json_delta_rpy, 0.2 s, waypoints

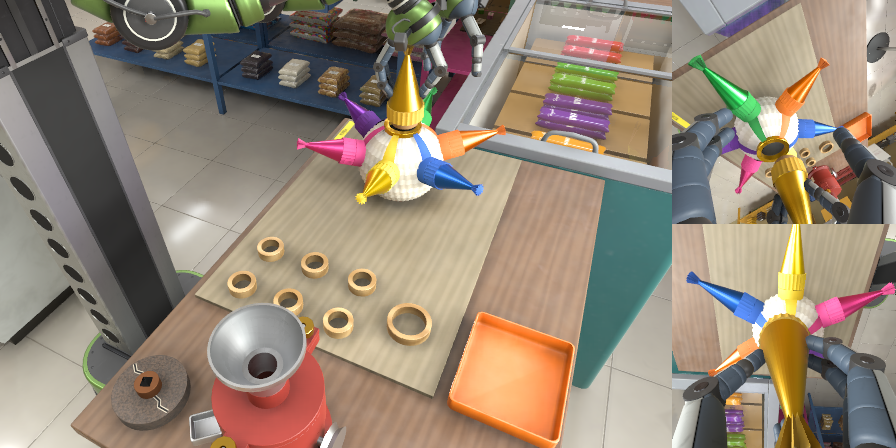R 607 232 257, 0 -1 -100, -99 -16 0, 40, tips 0 -27 144, 12 30 147, -12 29 146. L 651 365 250, 16 -27 -95, 81 -51 28, 110, tips 0 64 145, 12 -63 146, -12 -63 146. Base. Camera 858 -540 688, -34 64 -69, 90 44 -3

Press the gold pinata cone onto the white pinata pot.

{"right": {"position": {"x": -12.2, "y": 24.3, "z": 4.7}, "rotation": {"roll": 0.3, "pitch": 0.1, "yaw": 0.8}, "grip": 0.20, "thumb": {"thumb_x": 0.0, "thumb_y": 28.5, "thumb_z": -11.8}, "index": {"index_x": 0.0, "index_y": -26.8, "index_z": -8.9}, "middle": {"middle_x": 0.0, "middle_y": -25.8, "middle_z": -8.9}}, "left": {"thumb": {"thumb_x": 0.0, "thumb_y": 0.9, "thumb_z": 0.2}, "index": {"index_x": 0.0, "index_y": 0.4, "index_z": 0.1}, "middle": {"middle_x": 0.0, "middle_y": -0.1, "middle_z": -0.1}}, "base": {"forward": 0.3, "left": 0.2, "turn_left": 0.0}}
